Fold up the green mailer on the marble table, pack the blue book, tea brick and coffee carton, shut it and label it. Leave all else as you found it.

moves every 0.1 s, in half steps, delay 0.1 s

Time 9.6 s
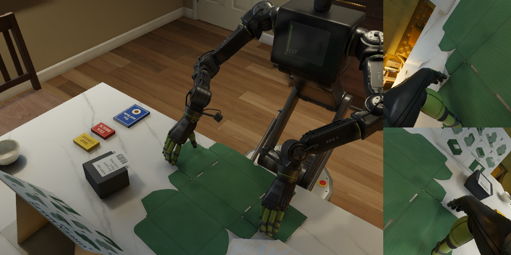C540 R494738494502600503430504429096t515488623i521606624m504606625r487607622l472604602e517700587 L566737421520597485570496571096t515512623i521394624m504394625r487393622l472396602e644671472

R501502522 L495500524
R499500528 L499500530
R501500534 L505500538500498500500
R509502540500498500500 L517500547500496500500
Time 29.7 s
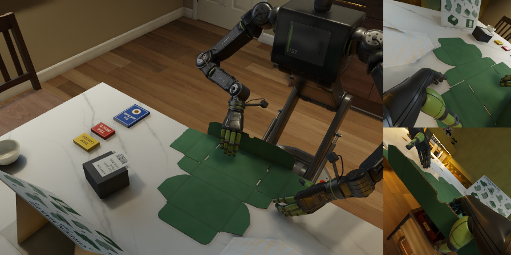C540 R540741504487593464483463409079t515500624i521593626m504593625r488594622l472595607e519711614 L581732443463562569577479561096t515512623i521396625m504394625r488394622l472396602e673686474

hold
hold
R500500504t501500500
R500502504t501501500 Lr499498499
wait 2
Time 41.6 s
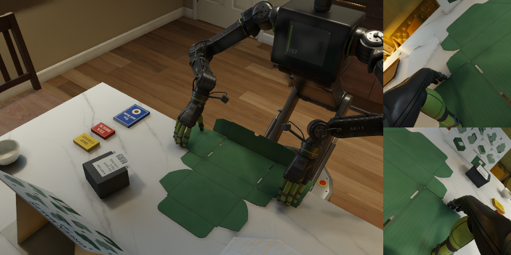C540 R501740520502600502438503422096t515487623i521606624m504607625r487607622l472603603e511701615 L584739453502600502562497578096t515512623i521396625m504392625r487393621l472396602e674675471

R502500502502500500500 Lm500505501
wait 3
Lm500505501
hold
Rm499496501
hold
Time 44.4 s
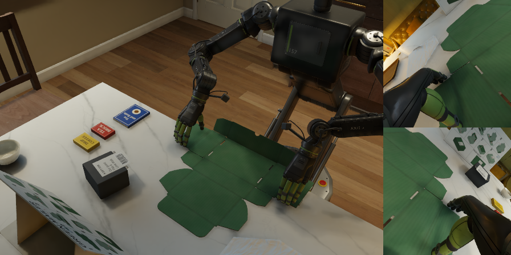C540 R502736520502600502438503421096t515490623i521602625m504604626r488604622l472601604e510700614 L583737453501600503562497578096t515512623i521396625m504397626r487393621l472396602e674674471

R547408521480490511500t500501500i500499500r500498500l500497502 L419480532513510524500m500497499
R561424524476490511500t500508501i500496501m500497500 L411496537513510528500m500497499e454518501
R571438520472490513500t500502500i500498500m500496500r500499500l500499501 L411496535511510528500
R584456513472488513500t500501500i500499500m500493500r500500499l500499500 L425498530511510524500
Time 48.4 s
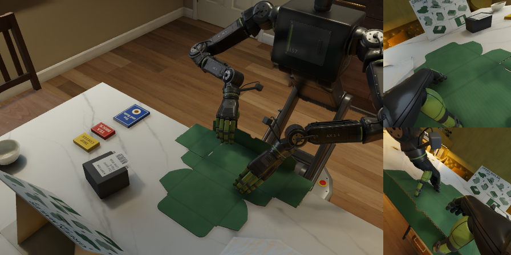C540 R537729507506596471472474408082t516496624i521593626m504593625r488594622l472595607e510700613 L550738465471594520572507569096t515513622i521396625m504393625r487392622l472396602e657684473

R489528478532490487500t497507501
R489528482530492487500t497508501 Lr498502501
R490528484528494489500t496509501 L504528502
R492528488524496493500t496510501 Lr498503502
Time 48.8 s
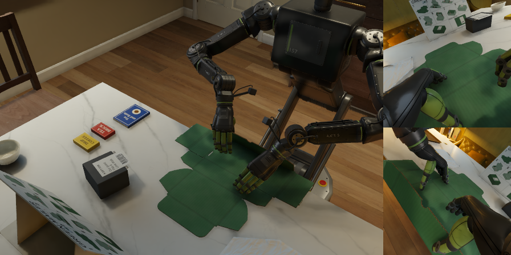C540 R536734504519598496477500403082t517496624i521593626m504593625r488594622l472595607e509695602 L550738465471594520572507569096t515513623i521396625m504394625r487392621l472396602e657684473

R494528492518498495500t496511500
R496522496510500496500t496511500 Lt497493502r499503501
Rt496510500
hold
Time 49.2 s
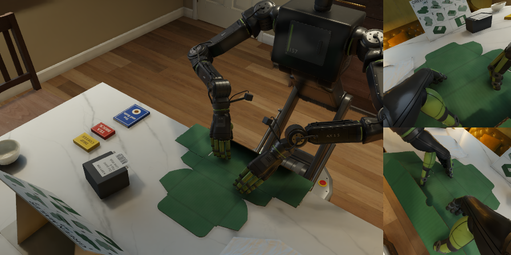C540 R535736502524596510479515403079t515499624i521593626m504593625r488594622l472595607e509694594 L550738465471594520572508569096t515513623i521396625m504393625r487393622l472396602e657684473

Rt497510501 Lt497493502
hold
Rt497510501
R498514500 Lr498504502
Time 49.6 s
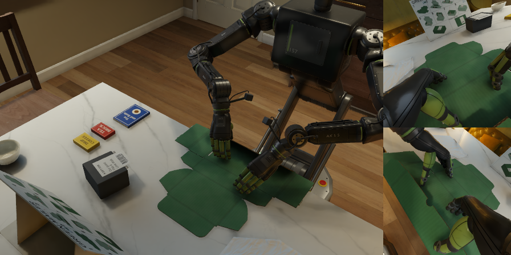C540 R535736502524597509479515403079t515499624i521593626m504593625r488594622l472595607e509694595 L550738465471594520572508569096t515513623i521396625m504393625r488392621l472396602e657684473

R498520500t497511501r500501500 L504530502t497492502
R498524500
R498526500
hold
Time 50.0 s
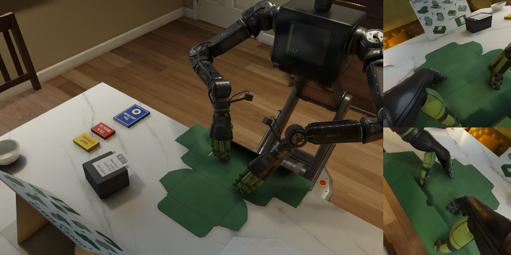C540 R535737502524597509479514403079t515499624i521593626m504593625r488593622l472595607e510694595 L550738465471594520572508569096t515513623i521396625m504393625r487392622l472396602e657684473

R498528502t497512501m499502501r499502500
Lr499505501
R498530502t497513501m499503501 Lr499506501
Rr499503500
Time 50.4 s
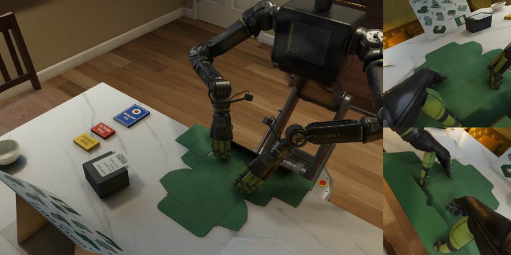C540 R535737502524597509479514403079t515499624i521593626m504592625r488593622l472595607e510694595 L550738465471594520572507569096t515512623i521396625m504393625r487392621l472396602e657684473

R498530502504500500500
Rt497514501m499504501
Rr499504500 Lr499507502
Rt497515501m499505501 L506518498t496492502m501500500
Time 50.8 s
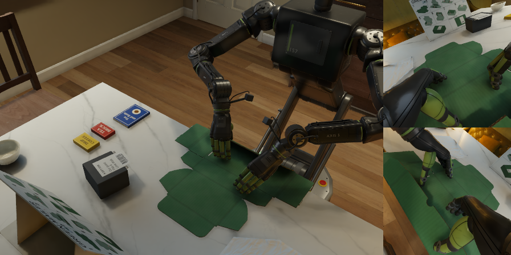C540 R535737502523597509479514403079t515499624i521593626m504592625r487593622l472595607e510694594 L550738465471594520572507569096t515513623i521396625m504393625r487392621l472396602e657684473

L514484490
Rr499505499 L527450477504498502500
Rt497516501m499506501 L539428463512500504500t500501500r500501500
L551432456518502505500t503506498r501496499
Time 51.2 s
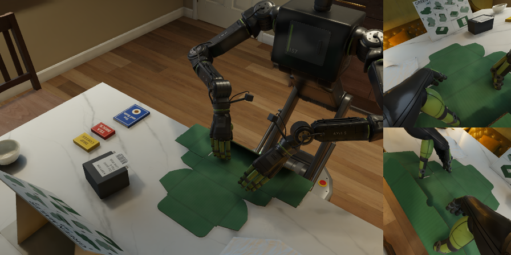C540 R535737502523597509479514403079t515498624i521593626m504591625r487594621l472595607e510694595 L555731462471593522572505569095t512505625i521396625m505393625r487398623l472396602e661682472

Rm499507502r500503500 L555438452522502507500t503507498m499500500r501495499
R500528504500500500500t497517501 L558444450524502505500
R500526506492500508500m499508502r500500501 L556450450524502505500
R502522508484500514500t497518501m499509501r501498501 L551464454526502505500
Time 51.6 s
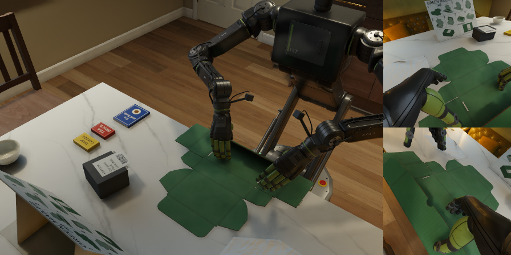C540 R535737502522597507479512403079t515498624i521593626m504591626r487598621l472595607e510694595 L568717452468587537573497569096t515512623i521396625m504393625r488394622l472396602e673674471

R504520508479500517500r501497500 L547486459528502507500
R504518508475500519500t499511501m500504499r500493500l500496501 L539508465530502507500
R504516508473500521500t500510501i500498500m500499499r500494500 L533530467532502507500
R504516506471500521500i500497500m501497499 L527544473530502507500
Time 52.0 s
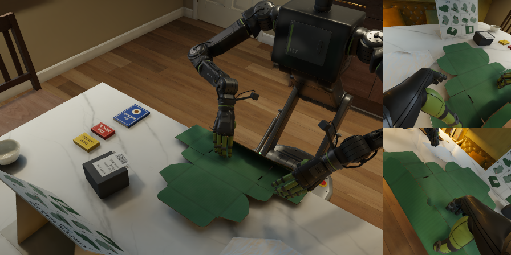C540 R536736503509599492478494403082t515498624i521593626m504597626r487592621l472593608e509697601 L578715444464575555574487566096t515512623i521396625m504393625r488394622l472396602e678674472

R504514506471500519500t499510501 L519552483526502505500e484528506
R504514508471500519500t499511501 L508552492518500505500
R504514508471500519500 L498554498508500502500
R504512506475500517500 L494548504
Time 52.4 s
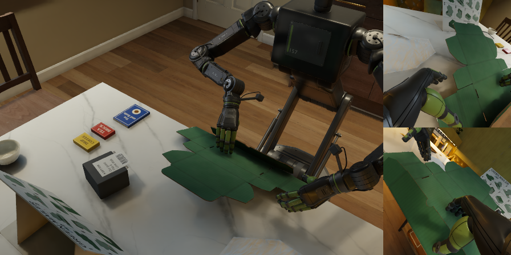C540 R537736504494596473481472406082t516496624i521590626m504595625r488590622l472591608e511702608 L581726441461563567575480563096t515512623i521396625m504393625r488394622l472396602e675681473

R500512502486500512500t499509501i500501500 L494526504500500498500
Rt499507501i500502500m499500500
hold
Rt499506501i500502500 L500502500500500500500
Rt499507501i500501500
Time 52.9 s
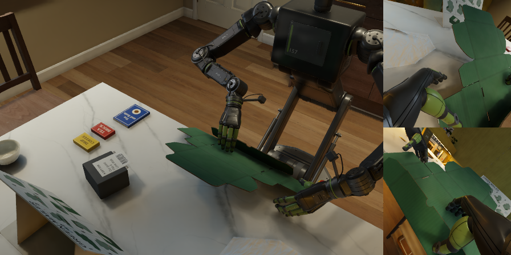C540 R537736504488593466483464408082t516496624i521592626m504595625r488590622l472591608e514705612 L581731442462563567575479563096t515512623i521396625m504393625r488394622l472396602e673684474

Rt499509501
Rt499510501i500499500
hold
L496500498
hold
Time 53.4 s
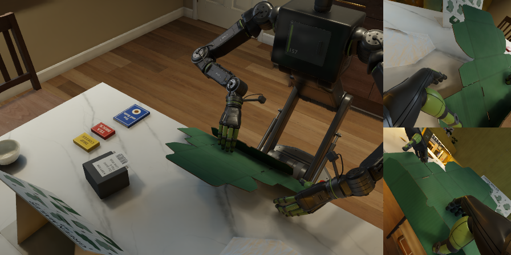C540 R537736504488593466483464408083t516496624i521592626m504595625r488590622l472591608e514705612 L581731442461563567575479563096t515512623i521396625m504393625r488394622l472396602e673684474

hold
Rt499509501
Rt499508501
hold
L492488510
L483474526
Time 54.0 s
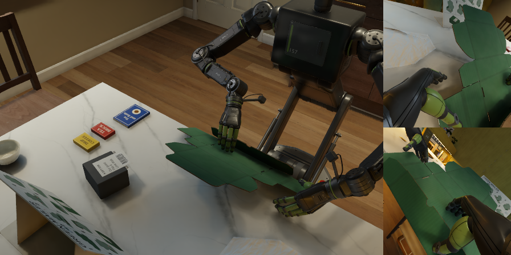C540 R537736504488593466483464408083t516496624i521592626m504595625r488590622l472591608e514705612 L580731442461563567575479563096t515512623i521396625m504393625r488394622l472396602e672685474

R496512498498500500500 L479470533
L477476531498498500500
R494514496502500496500 L483478528492498500500
R492514494506500490500 L497474524486498500500
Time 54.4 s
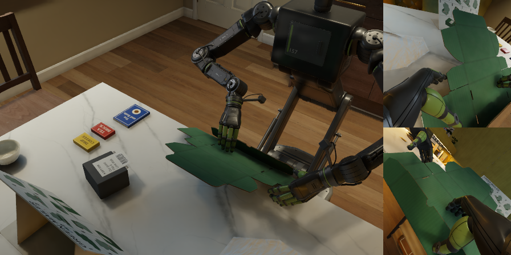C540 R537736504489594466483465408083t516496624i521592626m504595625r488590622l472591608e514705612 L576725449461564566575480563096t515512623i521396625m504393625r488394622l472396602e675682473

R490516492512502486500e490484486 L497474524480496499500e530468497
R488518492516502484500 L489480524476496495500
R488520492521500483500 L477490521474498491500
R488522492525500481500 L469500521472498489500
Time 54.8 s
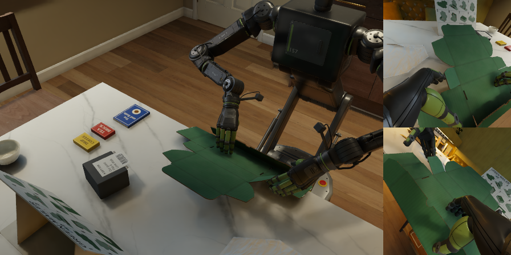C540 R536736503499597477480477405083t516496624i521592626m504595624r488590622l472591608e511701609 L575721453461575554572489568096t515512623i521395624m504393625r488394622l472396602e680676473

R488526492527502481500 L461512521470496489500
R490528494527502479500 L453522519468492489500i501498499
R492528496525500481500 L451526519470492485500
R494528498520500485500 L449528520473492481500
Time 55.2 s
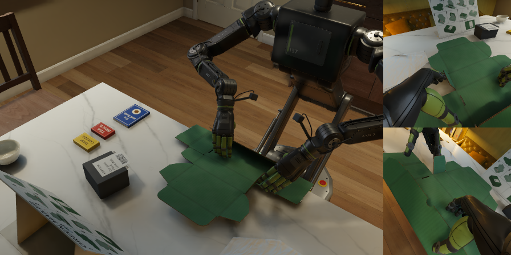C540 R535737502514599497478500402083t517496624i521592626m504595624r488590622l472591608e509696601 L566725457467588534569498573096t515512623i521395625m504393625r488394622l472396602e675673471

R496528502514502488500 L451526521477492477500
R498528504510502492500 L457524521479490477500i501496499
R500526506506500496500 L463522523479492477500
L467522525481494477500i501495498
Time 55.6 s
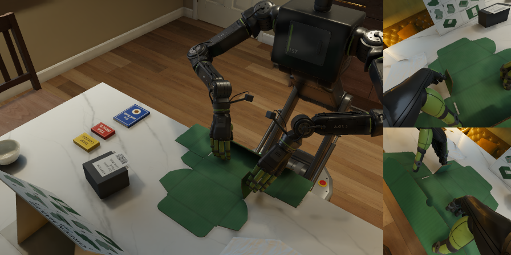C540 R535737501522597506479511403083t517496624i521592626m504595624r488590621l472591608e509694596 L557731461481597516564500577096t515512623i521395625m504393625r488394622l472396602e660675470

L473522519485498478500e434496508
L480526513487504478500e444494508
R502526506 L486524508491508482500
R502526506504502498500 L492518506494506486500
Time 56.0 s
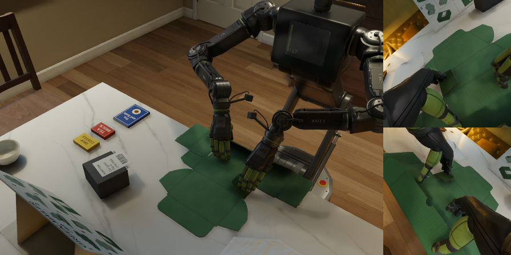C540 R535737501522597506479511403083t518496624i521592626m504595624r488590621l472591608e509694596 L552736464497600505564498577096t515512623i521392623m503393625r488394622l472396602e646675472

L496510504496504492500i500501501m501500500
L498508502i499502501
L498506498502502498500
L496504494504504498500
